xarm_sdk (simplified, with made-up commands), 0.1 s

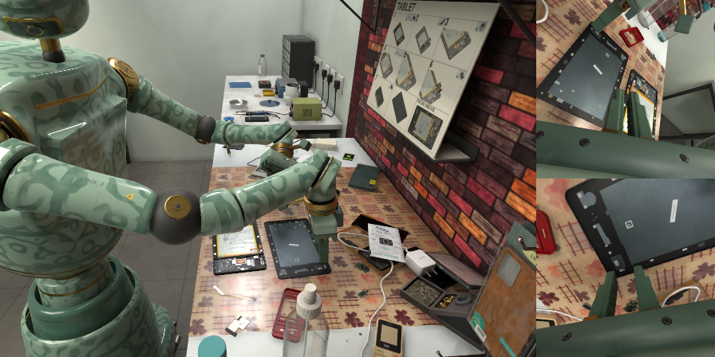R 666 -64 40, 11 0 -99, -9 100 -1, 24. L 563 86 92, 0 -88 -47, -80 -28 53, 7. Base. Camera 567 -655 553, -4 87 -48, 100 5 1
right.set_servo_cartesian([666.0, -64.4, 39.8, -179.4, 6.6, -175.0])
right.set_gripper_position(182)
left.set_servo_cartesian([562.9, 86.0, 92.3, 131.7, -44.6, -32.3])
left.set_gripper_position(53)
base.move(0.0, 0.0, 0.0)

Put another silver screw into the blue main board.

right.set_servo_cartesian([666.4, -65.3, 26.1, -179.4, 7.0, -174.9])
left.set_servo_cartesian([575.2, 100.7, 94.9, 146.9, -53.4, -51.4])
left.set_gripper_position(65)
base.move(-0.1, -0.1, 0.0)
